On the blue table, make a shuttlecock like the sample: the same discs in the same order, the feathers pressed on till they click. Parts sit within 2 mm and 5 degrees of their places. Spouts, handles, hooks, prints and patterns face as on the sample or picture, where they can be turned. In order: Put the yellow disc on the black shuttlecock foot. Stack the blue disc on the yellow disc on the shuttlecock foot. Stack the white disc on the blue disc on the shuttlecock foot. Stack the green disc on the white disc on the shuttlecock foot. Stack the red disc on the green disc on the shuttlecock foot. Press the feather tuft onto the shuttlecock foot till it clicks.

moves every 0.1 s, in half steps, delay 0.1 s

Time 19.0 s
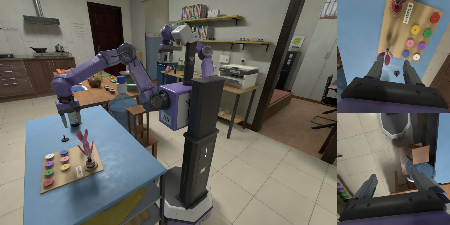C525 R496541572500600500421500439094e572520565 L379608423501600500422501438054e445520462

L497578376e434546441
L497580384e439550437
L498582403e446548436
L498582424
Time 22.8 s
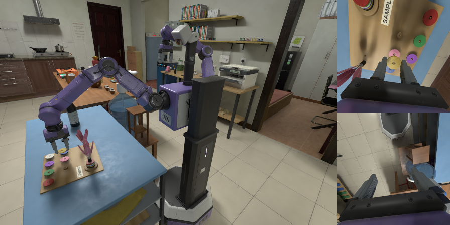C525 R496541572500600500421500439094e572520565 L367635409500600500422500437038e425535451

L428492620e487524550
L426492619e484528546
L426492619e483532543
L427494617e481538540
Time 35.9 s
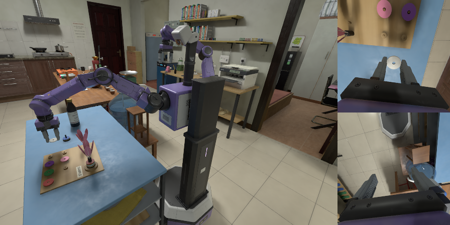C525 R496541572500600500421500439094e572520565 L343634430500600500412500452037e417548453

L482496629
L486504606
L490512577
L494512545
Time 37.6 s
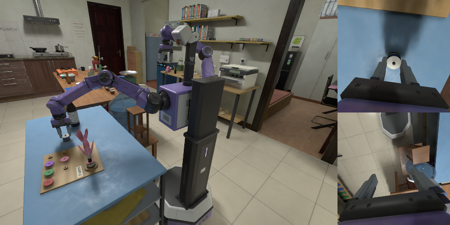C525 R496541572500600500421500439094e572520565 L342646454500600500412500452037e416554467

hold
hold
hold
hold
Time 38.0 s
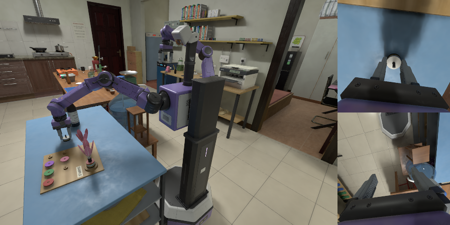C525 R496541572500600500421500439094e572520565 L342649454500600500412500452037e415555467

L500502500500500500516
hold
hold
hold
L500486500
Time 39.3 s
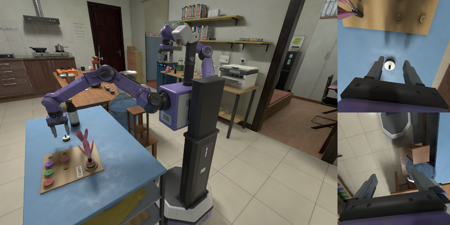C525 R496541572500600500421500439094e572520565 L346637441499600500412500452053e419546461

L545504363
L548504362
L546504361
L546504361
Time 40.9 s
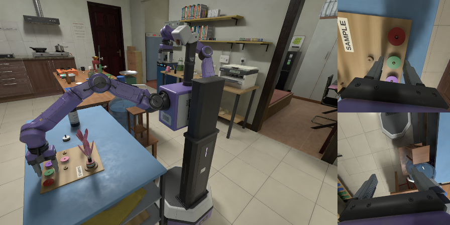C525 R496541572500600500421500439094e572520565 L364648383500600500412500452053e419551431

L502500501500500500460
L500500500500500500460
L500500500500500500463
hold
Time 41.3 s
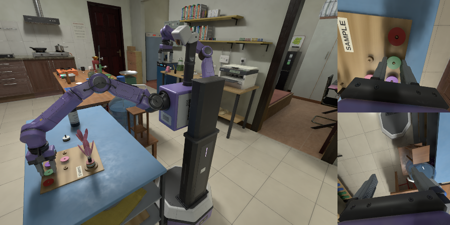C525 R496541572500600500421500439094e572520565 L364649383500600500412500452036e419551431

L501496498
L501478498
L501454503
L495432522
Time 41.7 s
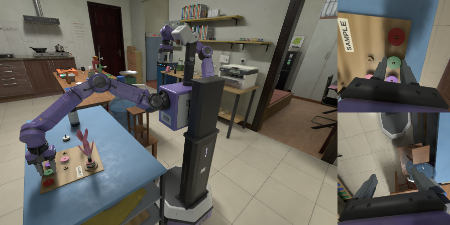C525 R496541572500600500421500439094e572520565 L364647383500600500412500452036e419551431

L486422547
L475436580
L467458607
L459478626e498480572
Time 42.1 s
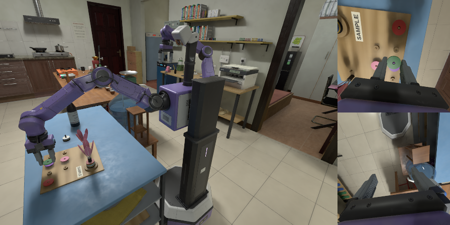C525 R496541572500600500421500439094e572520565 L362637391500600500412500452036e421545436

L457488634e496488575
L456492635e495494572
L458492636e497498569
L458492636e499502565
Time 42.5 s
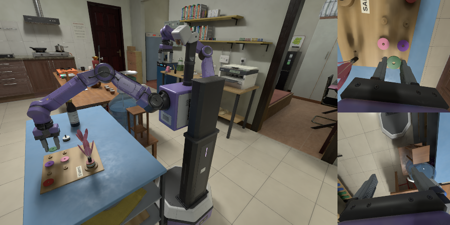C525 R496541572500600500421500439094e572520565 L355634411500600499412500452036e421542447

L458492636e498508563
L458494636e497512560
L458494636e496516557
L461496631e494520553
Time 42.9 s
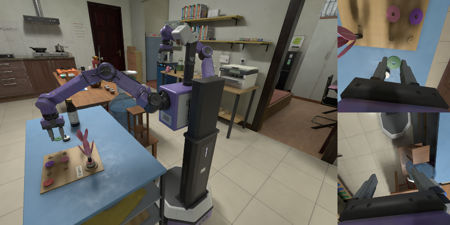C525 R496541572500600500421500439094e572520565 L349633432500600499412500452036e420543457

L461500622
L469508599
L477514572
L486514542
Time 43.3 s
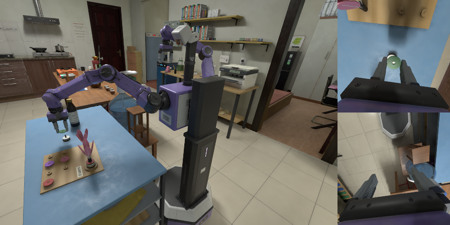C525 R496541572500600500421500439094e572520565 L343634450500600499412500452036e419546465

hold
hold
hold
hold
L500514500
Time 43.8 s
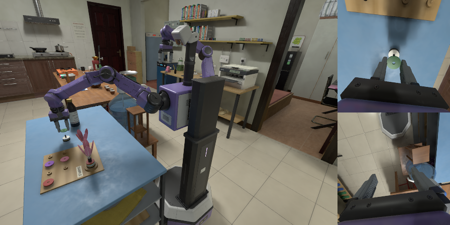C525 R496541572500600500421500439094e572520565 L342635454500600500412500452036e418548467

L500530500
L500544500
L500550500
L500548500
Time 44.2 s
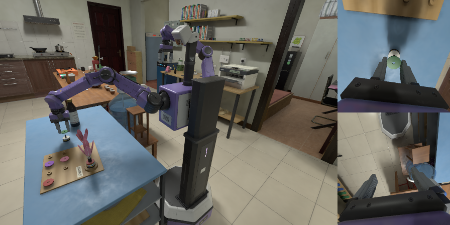C525 R496541572500600500421500439094e572520565 L342638454500600500412500452036e417550467

L500544500
L500536500
L500532500
hold
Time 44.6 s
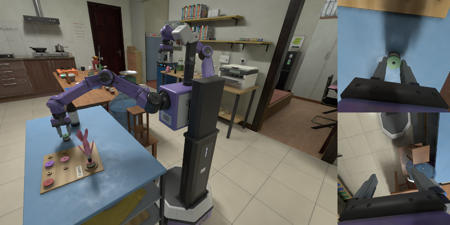C525 R496541572500600500421500439094e572520565 L342645454500600500412500452036e416554467

L500508500
hold
hold
hold
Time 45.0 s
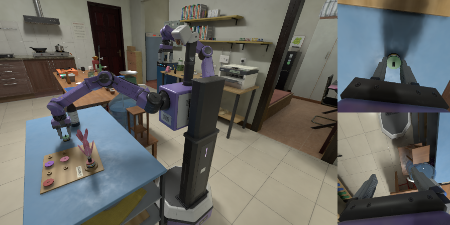C525 R496541572500600500421500439094e572520565 L341648454500600500412500452036e415555467

L500502500500500500516
hold
hold
hold
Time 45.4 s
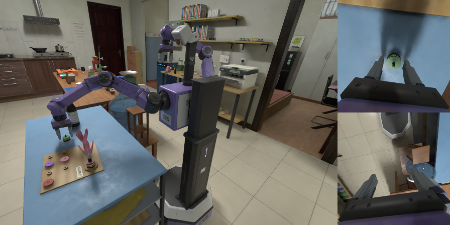C525 R496541572500600500421500439094e572520565 L341648454500600500412500452052e415555467

L500494500
L500474500
L502450496e512474502
L510432473e519460494
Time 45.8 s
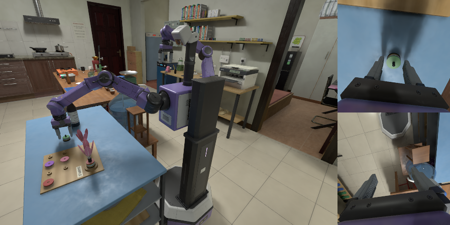C525 R496541572500600500421500439094e572520565 L341646454500600500412500452052e415554467

L523428444e523448483
L535448410e520450468
L545472383e517456457
L551494368
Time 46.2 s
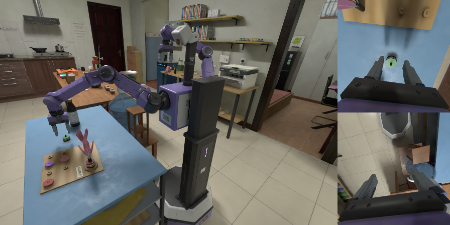C525 R496541572500600500421500439094e572520565 L345636445500600500412500452052e419547465

L555502361
L556506360
L556504360
L556506360e505492437
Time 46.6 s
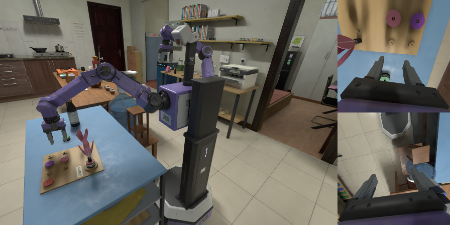C525 R496541572500600500421500439094e572520565 L353636424500600500412500452052e420542456

L554506359e505498437
L553506360
L554506359
L556506360
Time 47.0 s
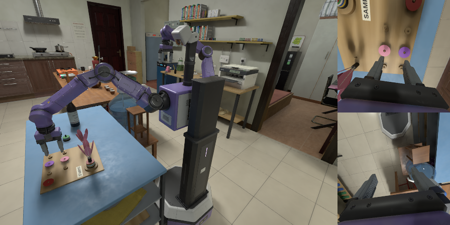C525 R496541572500600500421500439094e572520565 L361637402500600500412500452052e421541445

L556506360
L552510367e502526433
L548518378e495536447
L538534405e488544459
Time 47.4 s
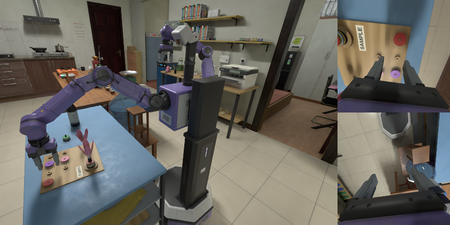C525 R496541572500600500421500439094e572520565 L369638381500600500412500452052e422543434

L527548433
L514554462
L508550481
L501534494
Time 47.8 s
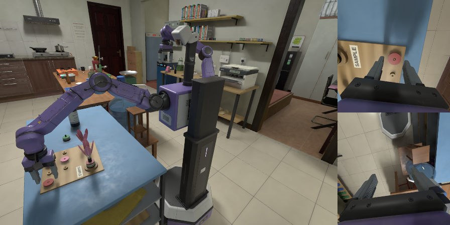C525 R496541572500600500421500439094e572520565 L373645370500600500412500452052e421550427

L501518498
hold
hold
hold
L502500501500500500460
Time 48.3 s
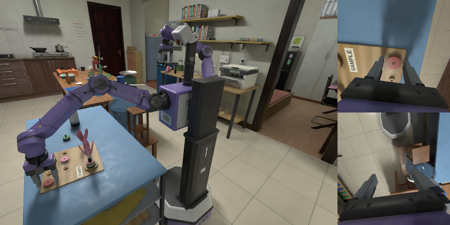C525 R496541572500600500421500439094e572520565 L373649370500600500412500452052e420552426

L500500500500500500460
L500498500500500500461
hold
L500486500
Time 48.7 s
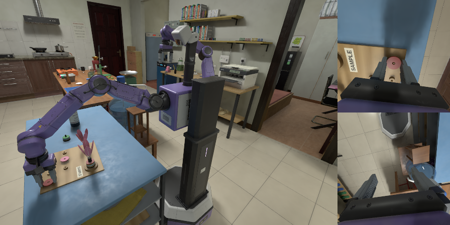C525 R496541572500600500421500439094e572520565 L374649370500600500412500452037e420552426

L500464500
L495440513
L486424538
L475430571
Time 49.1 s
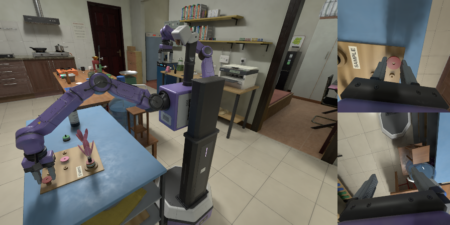C525 R496541572500600500421500439094e572520565 L373643370500600500412500452037e421550427

L464450601
L456472624e497470576
L450486634e494480579
L448492638e494486579
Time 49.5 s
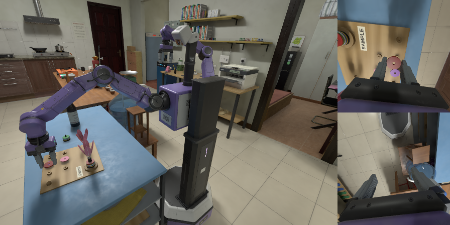C525 R496541572500600500421500439094e572520565 L368635385500600499412499452037e422543436

L447494640e497490573
L449494641e498494572
L449494641e499498570
L449494641e498504567
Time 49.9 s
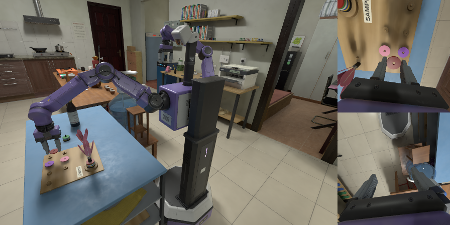C525 R496541572500600500421500439094e572520565 L359634407500600499412500452037e421541448

L449494641e498508563
L449494641e497514560
L449494641e496518557
L449494636e494524553
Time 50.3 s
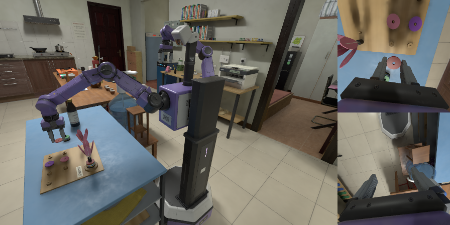C525 R496541572500600500421500439094e572520565 L351633428500600499412500452037e421542459

L452498631e492528548
L459506614e490532540
L467514591
L478516561
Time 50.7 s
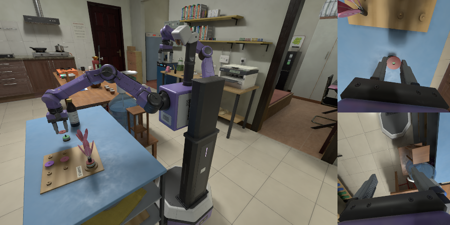C525 R496541572500600500421500439094e572520565 L344633448500600499412500452037e420546467

hold
L495506513
hold
hold
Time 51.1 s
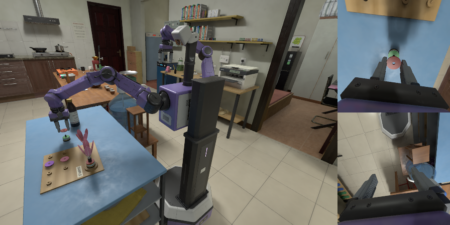C525 R496541572500600500421500439094e572520565 L342635454500600500412500452037e419549469

hold
L500514500
L500528500
L500540500
L500546500
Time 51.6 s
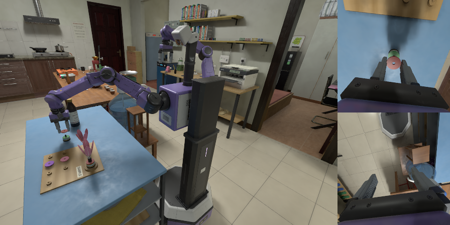C525 R496541572500600500421500439094e572520565 L342637454500600500412500452037e418550469

L500544500
L501540498
L500532500
L500526500
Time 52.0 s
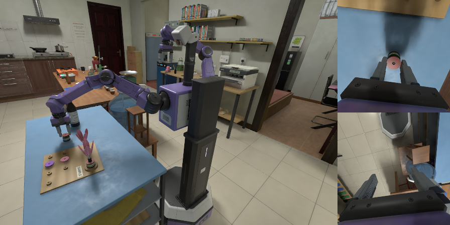C525 R496541572500600500421500439094e572520565 L342644454500600500412500452037e417554469

L500516500
L500508500
hold
hold
L500500500500500500515
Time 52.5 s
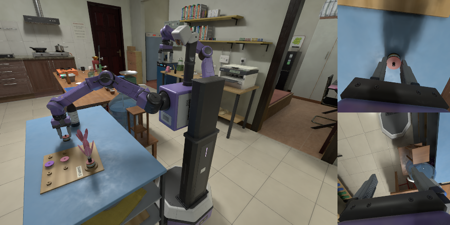C525 R496541572500600500421500439094e572520565 L342647454500600500412500452038e416555469

hold
hold
hold
L500496500
L500476500
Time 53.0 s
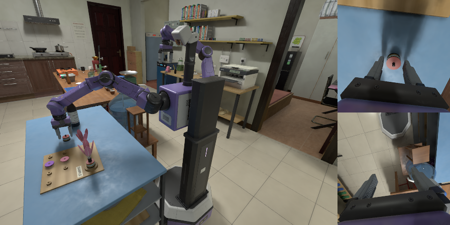C525 R496541572500600500421500439094e572520565 L342647454500600500412500452052e416555469

L503454499
L516434500491504495500e520466518
L533428498482508490500e527464535
L550446495472512485500
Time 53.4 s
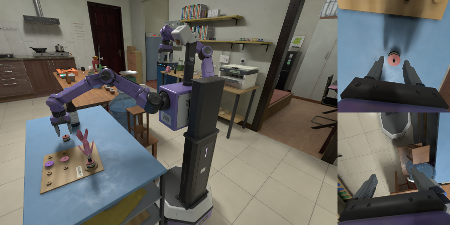C525 R496541572500600500421500439094e572520565 L343640454501600498412500453052e417552469

L562468495464514483500
L569490494458516482500
L574498494456518481500
L575502493456520481500
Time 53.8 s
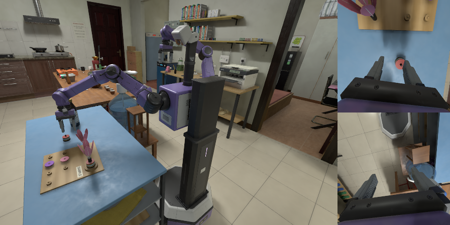C525 R496541572500600500421500439094e572520565 L352635453508597479408499460052e422549478

L575500493455520482500
L573500492454520484500
L572498493454518484500
L570500492453518486500e554534584
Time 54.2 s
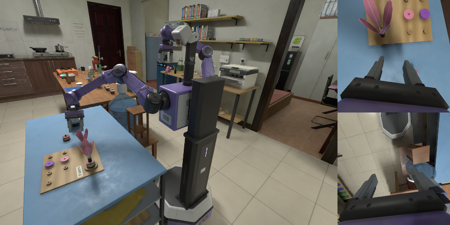C525 R496541572500600500421500439094e572520565 L363635452513589455405499470052e429550491

L570500492453518486500e558540582
L569506485454518489500
L566512479457518491500
L553522470467514494500
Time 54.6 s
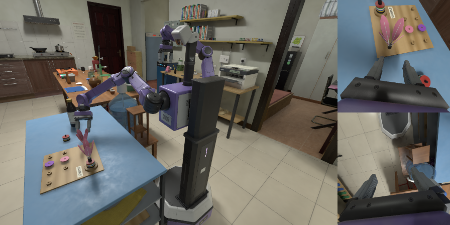C525 R496541572500600500421500439094e572520565 L374636450513574434402500480052e438555504

L537526465478508495500
L521522470488504498500
hold
hold
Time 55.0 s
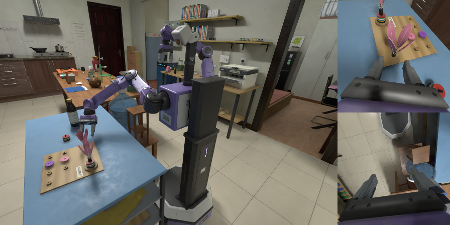C525 R496541572500600500421500439094e572520565 L380639446512565425401500485052e442561509

hold
hold
hold
L501514485500500500486
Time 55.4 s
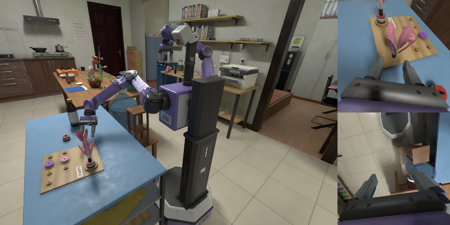C525 R496541572500600500421500439094e572520565 L380640445511564424401500485052e442561510

L504526468
L506536455
L507536454
L506534460
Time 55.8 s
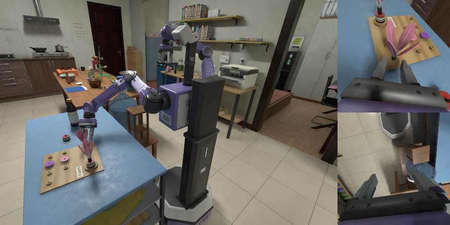C525 R496541572500600500421500439094e572520565 L380643441511564424401500485038e440563509

L506528464
L503518477
hold
hold
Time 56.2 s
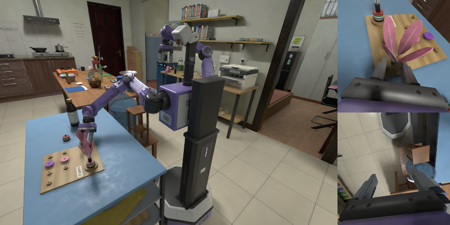C525 R496541572500600500421500439094e572520565 L381647435511564424401500485038e438565508

hold
hold
L500500500500500500461
hold
hold
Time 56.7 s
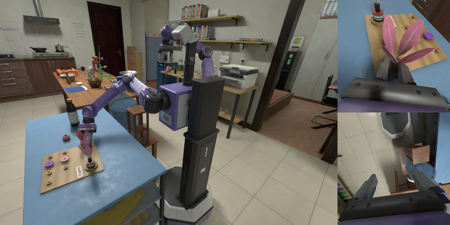C525 R496541572500600500421500439094e572520565 L381648435511564424401500485015e437565508

hold
L500488500
L500468500e510486503
L496448500500506500500e518474505
L487438500500516500500e526466507
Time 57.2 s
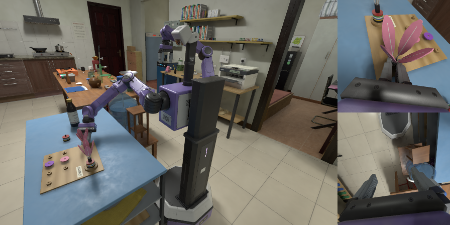C525 R496541572500600500421500439094e572520565 L381646435511564424401500485015e438564508

L475444500500528500500e527466508
L466460500500538500500e527472508
L461476501500544500500e525480509
L458484502500548500500
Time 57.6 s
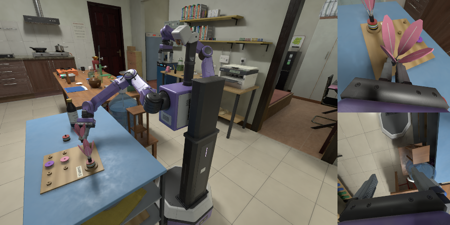C525 R496541572500600500421500439094e572520565 L378638435503564424400500496015e442559509

L458488502498548499500
L460488503498550499500
L459490505500548500500
L459490505500548500500
